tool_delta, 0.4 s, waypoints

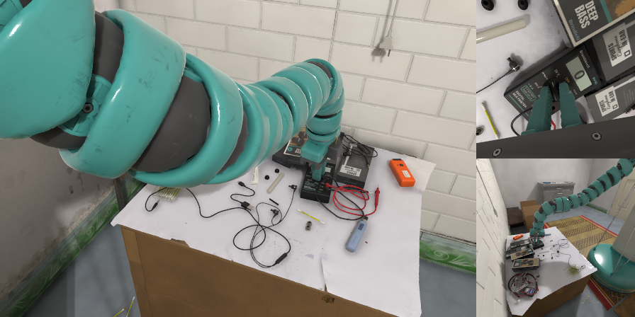R 206 583 746, 11 98 17, 55 -21 81, 12. Camera 627, 1 59 81, 100 -2 0

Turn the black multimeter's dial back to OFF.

R500499503500499562500
